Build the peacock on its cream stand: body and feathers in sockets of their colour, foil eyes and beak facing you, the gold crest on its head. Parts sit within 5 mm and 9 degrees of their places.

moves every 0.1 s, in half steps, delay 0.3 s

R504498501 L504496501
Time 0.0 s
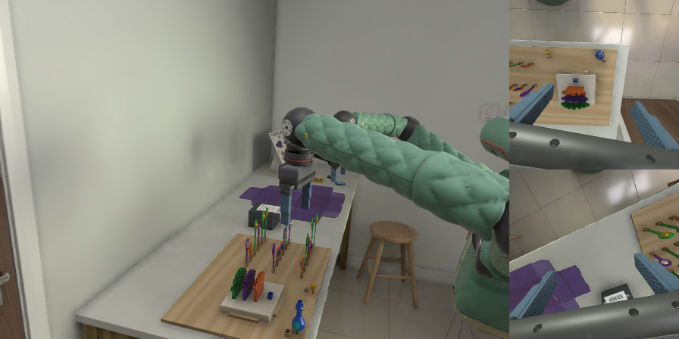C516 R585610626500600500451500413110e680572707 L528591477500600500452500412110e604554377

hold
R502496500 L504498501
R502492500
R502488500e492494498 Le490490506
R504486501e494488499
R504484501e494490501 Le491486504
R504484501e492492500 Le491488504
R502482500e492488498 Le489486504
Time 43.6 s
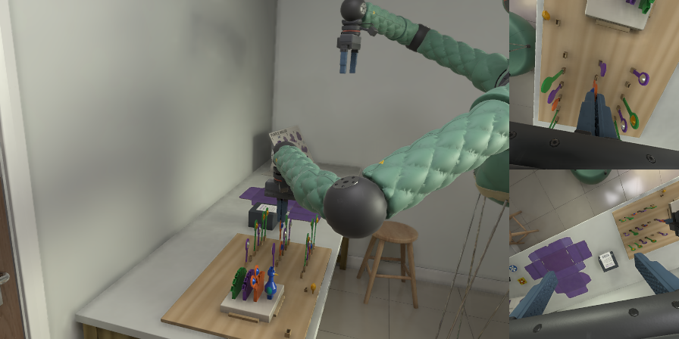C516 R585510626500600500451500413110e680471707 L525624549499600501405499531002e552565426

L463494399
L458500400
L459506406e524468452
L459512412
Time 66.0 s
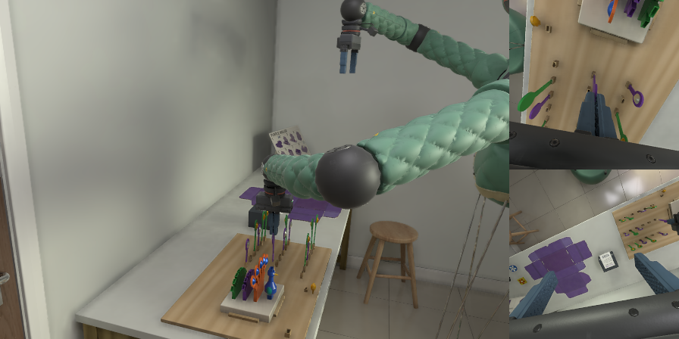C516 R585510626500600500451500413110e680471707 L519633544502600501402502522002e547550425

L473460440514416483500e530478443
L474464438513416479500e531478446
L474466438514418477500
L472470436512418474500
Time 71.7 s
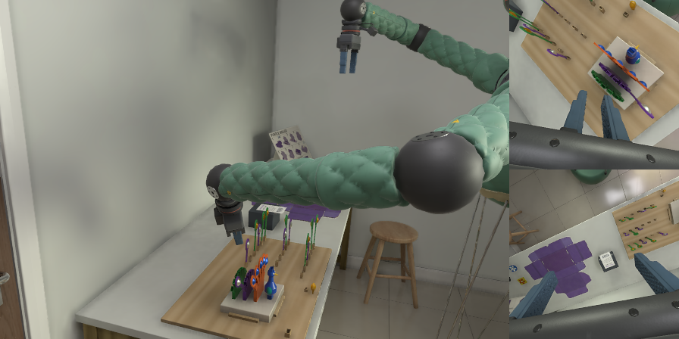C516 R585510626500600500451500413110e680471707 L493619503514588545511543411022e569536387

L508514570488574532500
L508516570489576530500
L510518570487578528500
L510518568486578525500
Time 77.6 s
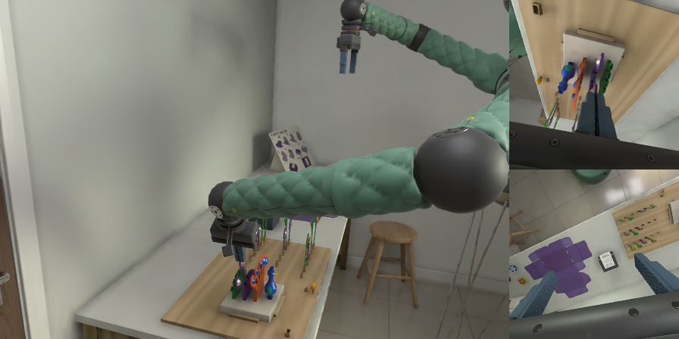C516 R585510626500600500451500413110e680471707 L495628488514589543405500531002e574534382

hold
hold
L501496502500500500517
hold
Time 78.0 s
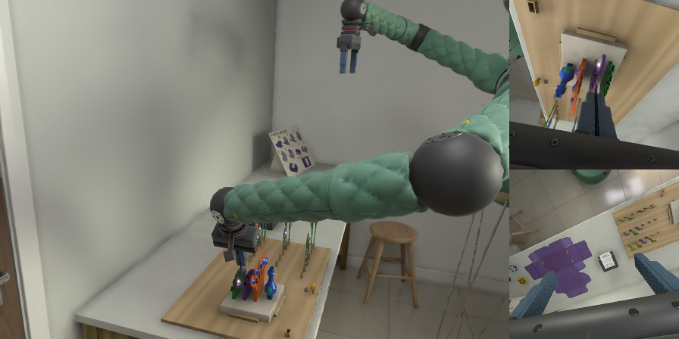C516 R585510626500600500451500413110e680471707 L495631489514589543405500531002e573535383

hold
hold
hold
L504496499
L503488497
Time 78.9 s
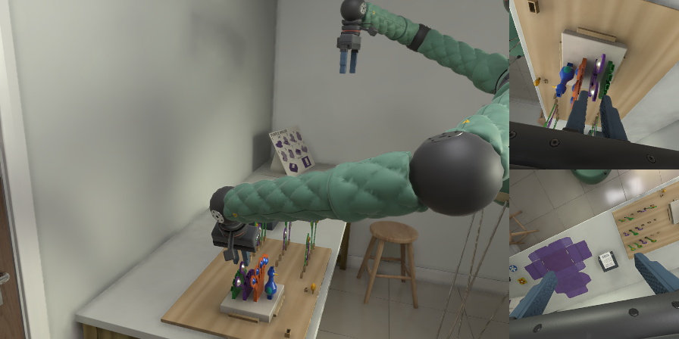C516 R585510626500600500451500413110e680471707 L495630489514589543405500531019e573535383

L552454560
L565466579e481504518
L569480591e473510526
L568496594495500503500
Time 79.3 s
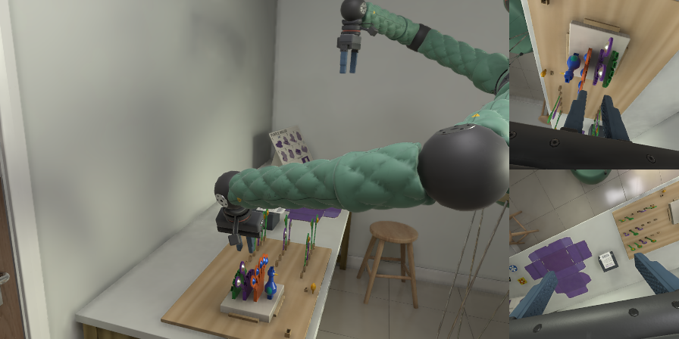C516 R585510626500600500451500413110e680471708 L499621492514589543405500531022e575532381

L568510592489500504500
L566518592484500506500
L565520590480500507500
L567522590477500509500
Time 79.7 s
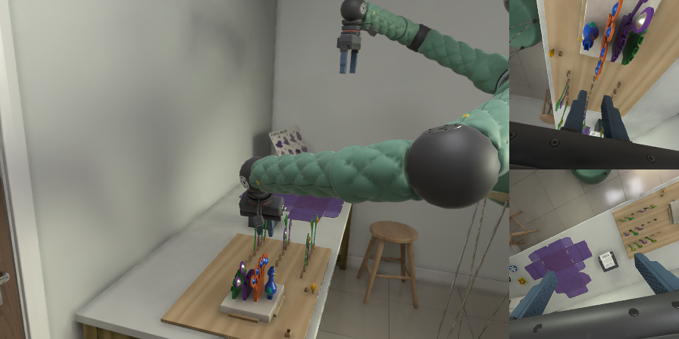C516 R585510626500600500451500413110e680471707 L513618511513590541405500531022e572533384

L565520588477500509500e441538585
L567518590478500507500e438538594
L569514591478500507500e438538602
L568518584477500509500
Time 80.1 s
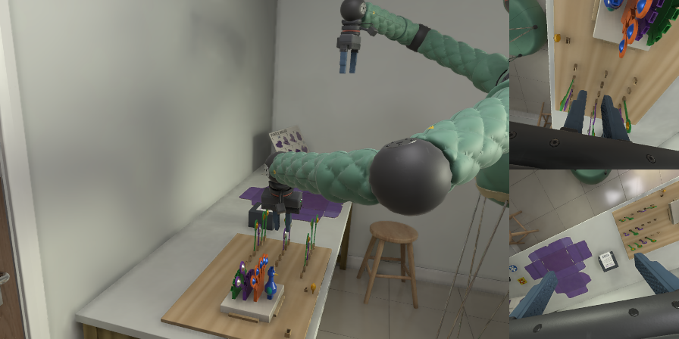C516 R585510626500600500451500413110e680471707 L526623529508596527405500531022e563540396

L571522583479500509500
L566534577480500507500
L554548564484500506500
L537556544488500505500
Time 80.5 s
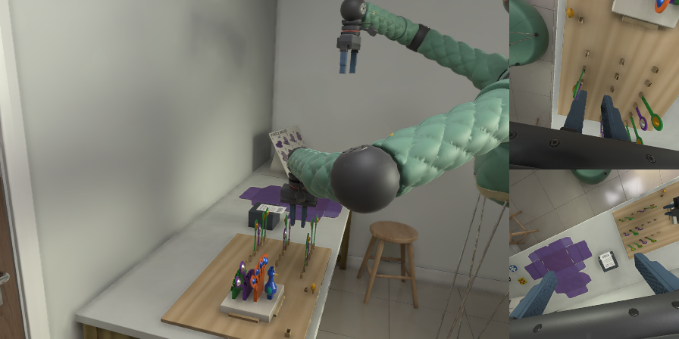C516 R585510626500600500451500413110e680471707 L540627547502599511405499531022e552548415

L522560522
L510550509
L506534501500500500500
L502516499
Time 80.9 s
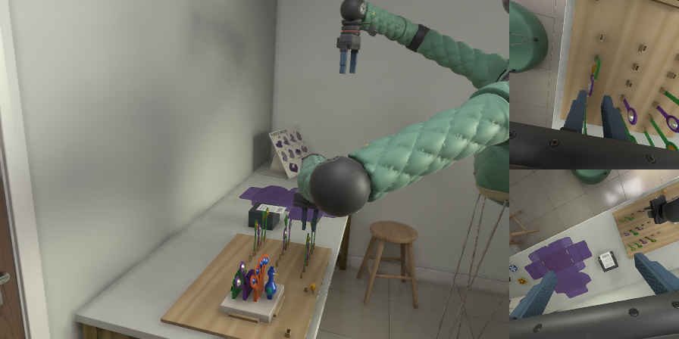C516 R585510626500600500452500413110e680471707 L549638559498600501405498530022e546557434

L502504500
hold
L502498500
hold
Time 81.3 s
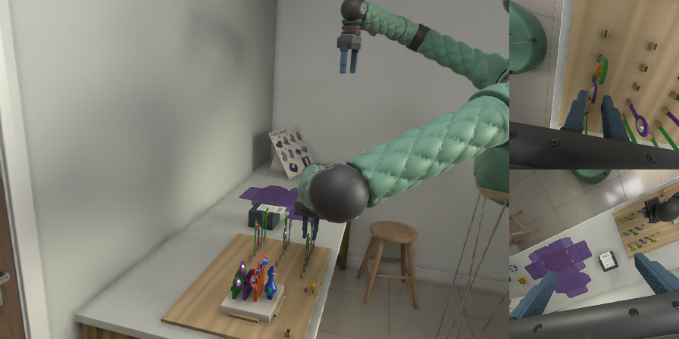C516 R585510626500600500451500413110e680471707 L550645560498600500405498531022e546562437

hold
hold
hold
hold
L500498498500500500478
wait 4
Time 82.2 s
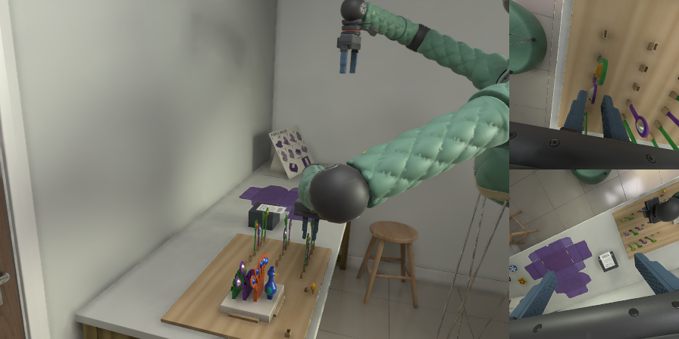C516 R585510626500600500451500413110e680471707 L550645560498600500405498531022e546562436

hold
L504486501e493492511
L504470501
L498454500
L493448496
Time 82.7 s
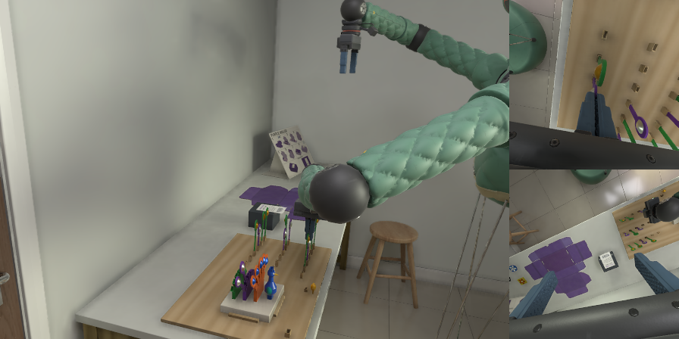C516 R585510626500600500451500413110e680471707 L550645560498600500405498531002e546562436

L474442488
L448438477
L428442464502500499500
L417448453507500498500
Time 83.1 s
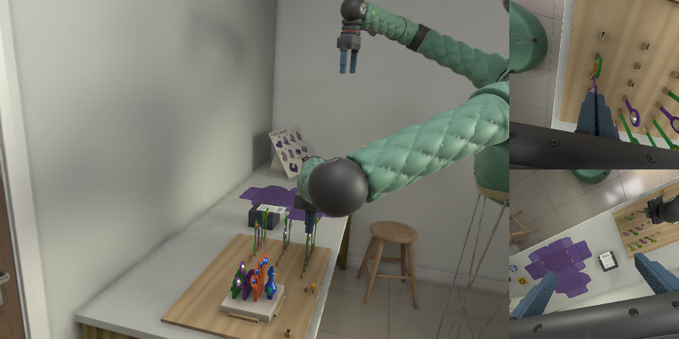C516 R585510626500600500451500413110e680471707 L549638559498600501405498531002e545558435

L413454442509500496500
L421462436509500496500e516468448
L423468426507500498500e519466445
L429472419507500498500
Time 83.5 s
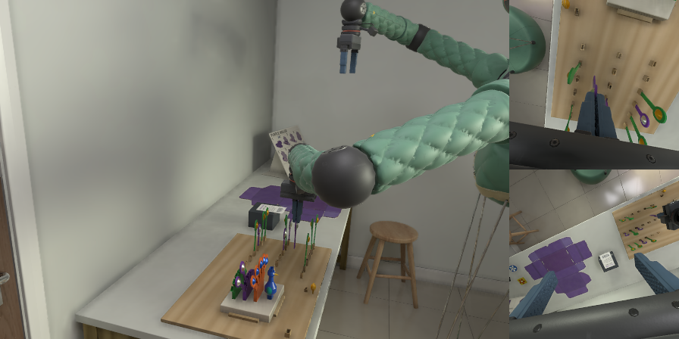C516 R585510626500600500451500413110e680471707 L535626553499600503405499531002e546550427

L436476415507500496500
L445480411509500496500
L449478405507500498500
L453478402504500499500
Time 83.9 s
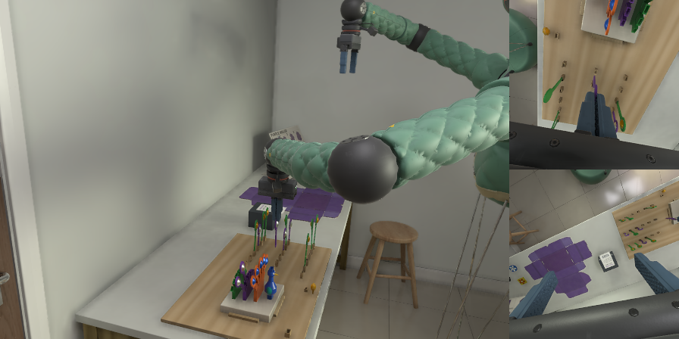C516 R585510626500600500451500413110e680471707 L518620538502600508405499531002e551543413

L457482403502500499500e529476456
L461488404e528478459
L468500420e521488472
L476514437e514498483
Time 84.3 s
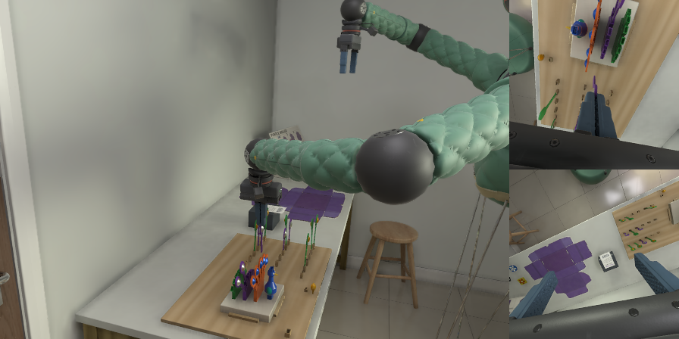C516 R585510626500600500451500413110e680471707 L507616518505599513405500531002e560537399

L487522460
L494522482
L499514496
hold
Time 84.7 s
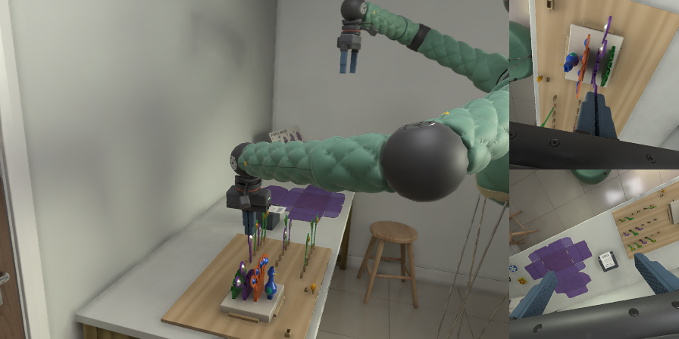C516 R585510626500600500451500413110e680471707 L499616501505599514405501531002e566533391

hold
hold
hold
L504496501
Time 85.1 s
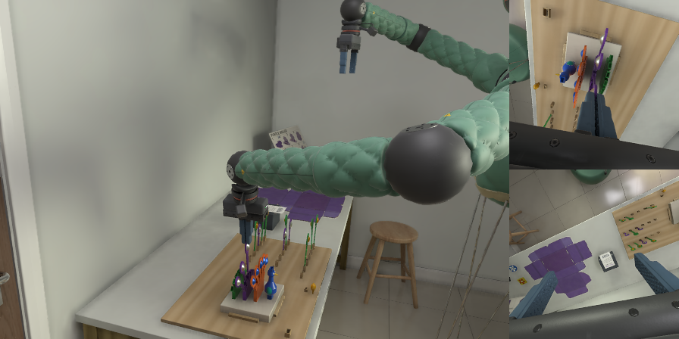C516 R584510626500600500451500413110e680471707 L498620498505599514405501531002e566534390

L503496503
hold
hold
hold
L504502501
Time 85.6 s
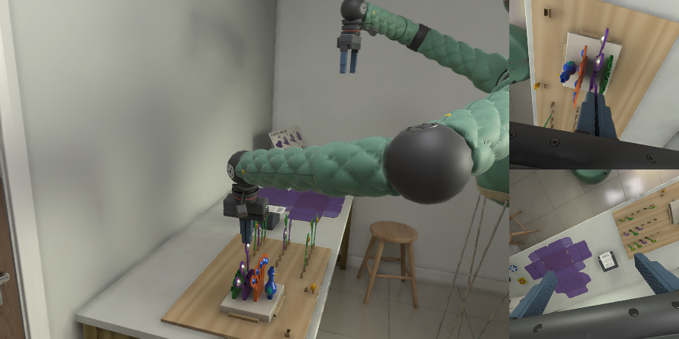C516 R585510626500600500451500413110e680471707 L498620498505599514405501531002e567534390

L504510501
L503514503
L503514503
L503518505
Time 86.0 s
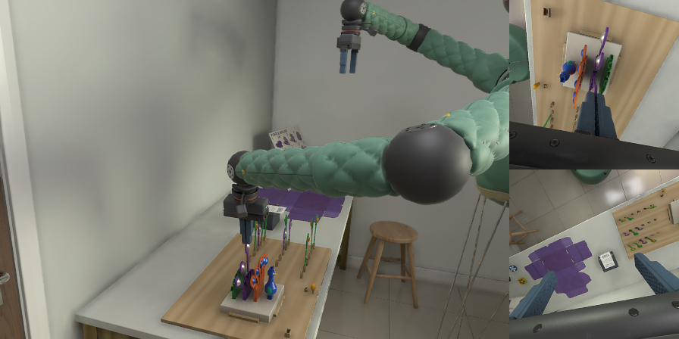C516 R585510626500600500451500413110e680471707 L498621499505599514405501531002e566534390

L505522505
L505518503
L503512503
hold
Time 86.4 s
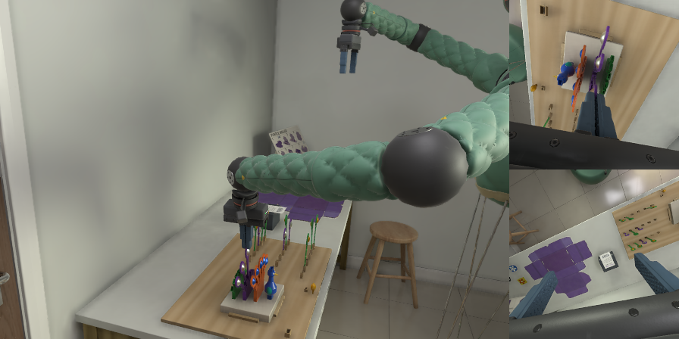C516 R585510626500600500451500413110e680471707 L498625499505599514405501531002e566535391

hold
hold
L504498501502500500517
hold
hold
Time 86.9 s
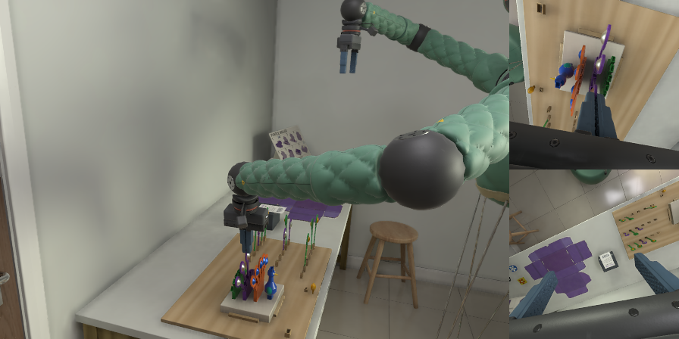C516 R585510626500600500451500413110e680471707 L499628500505599514405501531002e565537392

hold
L502486499
L503472497
L507456506
L513446522500500500503
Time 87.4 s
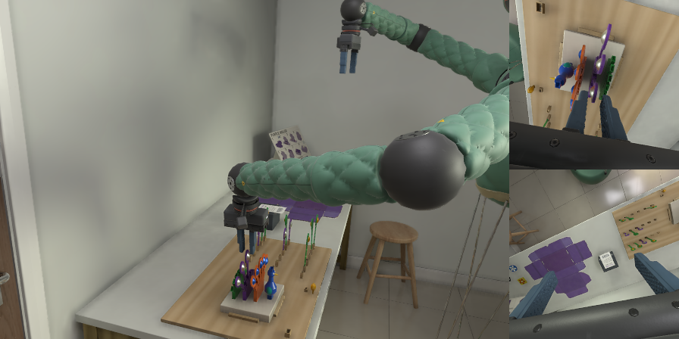C516 R585510626500600500451500413110e680471707 L499628500505599515405500531019e566537392

L524450547498500500500
L534466574e463506545
L541488594498500501500e452518563
L541504604495500503500
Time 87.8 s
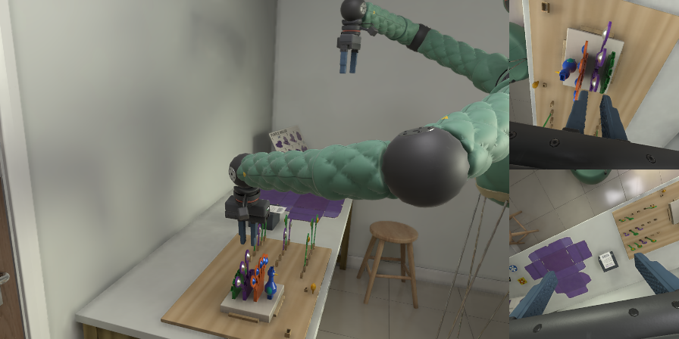C516 R585510626500600500451500413110e680471707 L500621501505599515405500531022e566535391

L543520603493500502500
L543526605493500504500
L543528603493500504500
L544526601495500505500e452536597
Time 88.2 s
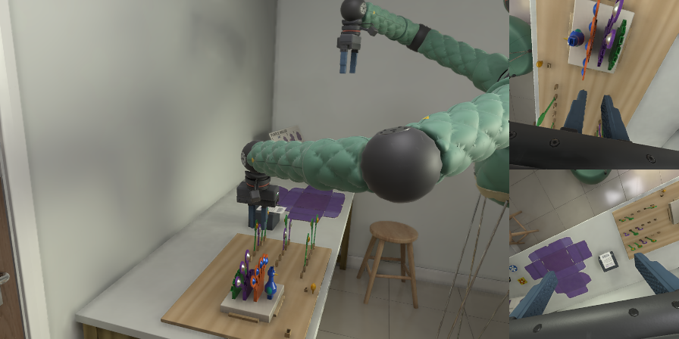C516 R585510626500600500451500413110e680471707 L507618519504599512405500531022e559537400

L545526603495500503500
L543526603493500502500
L545528605493500502500
L544528601493500504500
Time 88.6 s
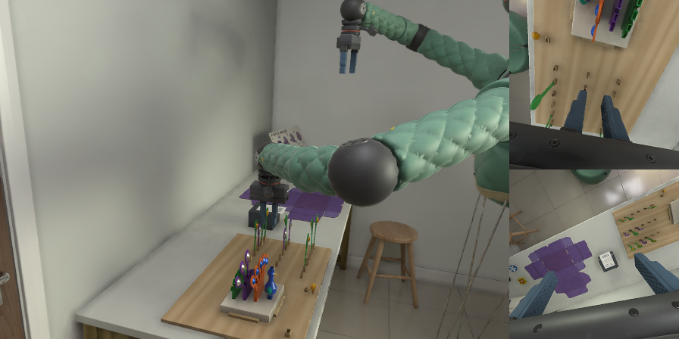C516 R585510626500600500451500413110e680471707 L515624541502600507405499531022e550545417

L543532595495500505500e474536607
L542540590495500503500e479536606
L532544571
L520550544
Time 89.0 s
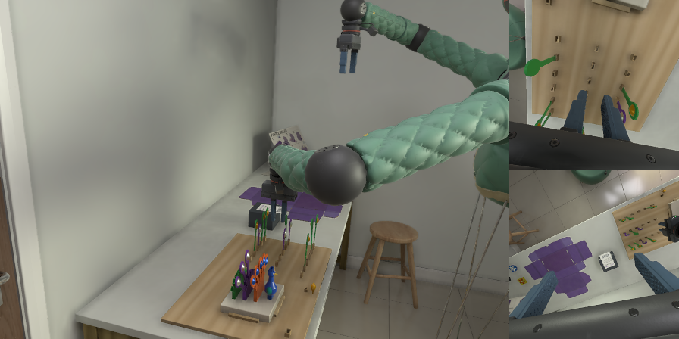C516 R585510626500600500451500413110e680471707 L524630562500600503405499531022e543553437

L510544519
L505532505
L502516499
L500504498
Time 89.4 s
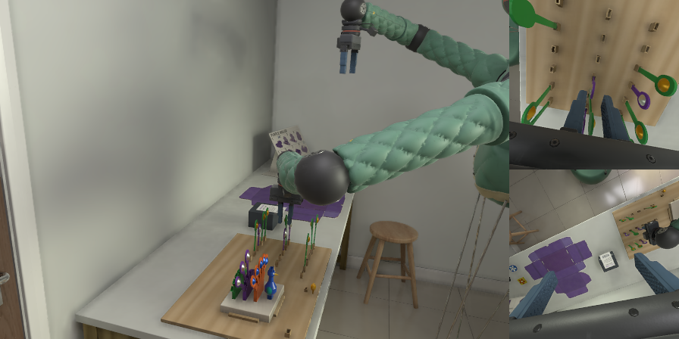C516 R585510626500600500452500413110e680471707 L530640577499600500405499531022e540559453

hold
hold
hold
hold
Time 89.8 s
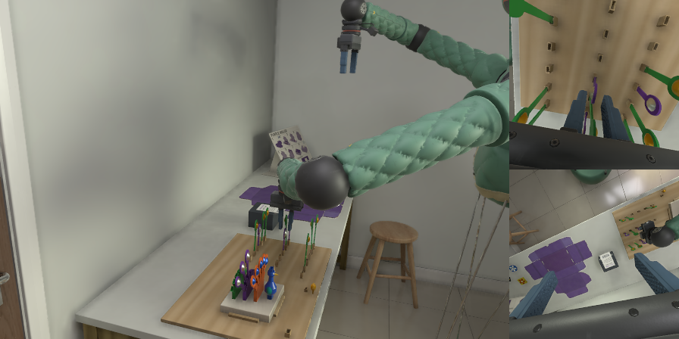C516 R585510626500600500451500413110e680471707 L531645578499600500405498531022e541562454

L500498498
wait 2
L502498499
hold
L502498499500500500478
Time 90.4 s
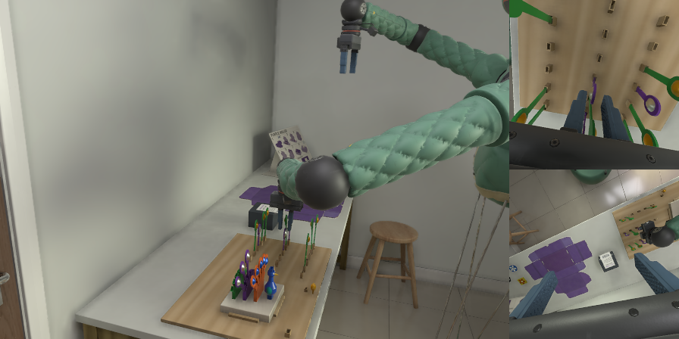C516 R585510626500600500451500413110e680471707 L530645577498600500405498531022e541562454

hold
hold
hold
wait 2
L502494500
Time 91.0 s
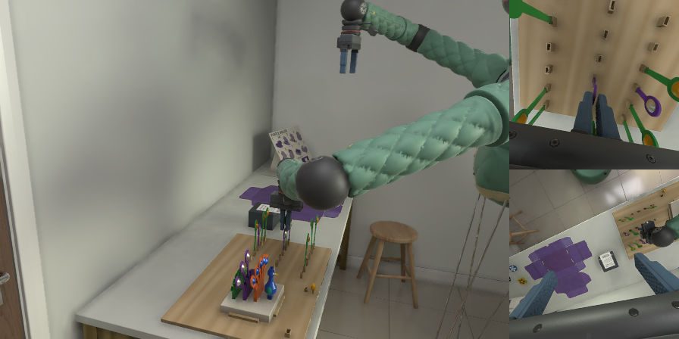C516 R585510626500600500451500413110e680471707 L530645577499600500405499531003e541562454

L502480500
L502462499
L499450494
L495444485
L485444459e496468472
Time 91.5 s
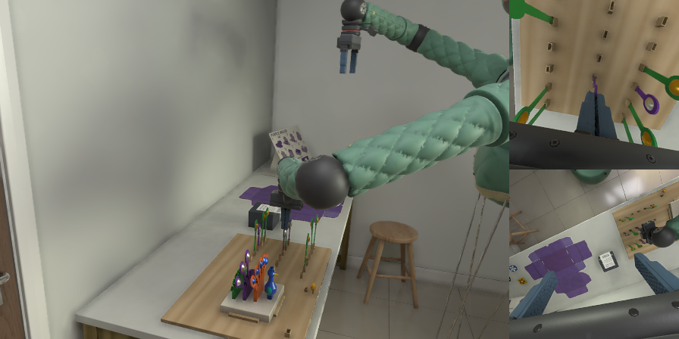C516 R585510626500600500451500413110e680471707 L530643577499600500405498531002e541562454

L476446437
L467448416498500501500
L463456407494500501500
L458458400491500502500
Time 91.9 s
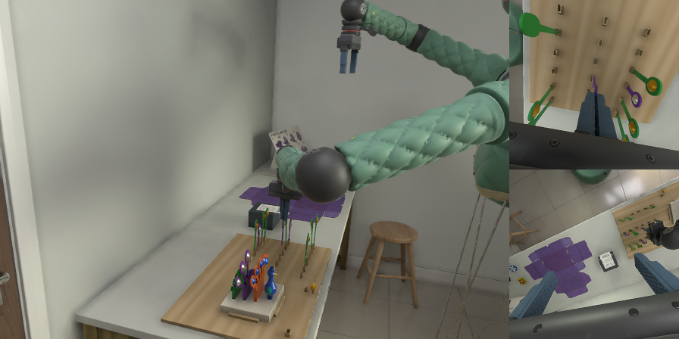C516 R585510626500600500451500413110e680471707 L528632572498600500405498531002e540556449

L458464401489500502500e514468444
L457468403489500502500e511464453
L458468401487500501500
L462472402487500501500
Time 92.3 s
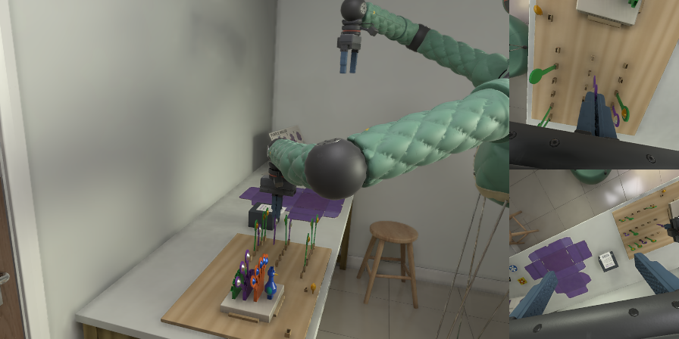C516 R585510626500600500451500413110e680471707 L520624553497600497405498531002e543548433

L461474398487500503500
L464482403491498502500
L470490413
L476502428498500501500
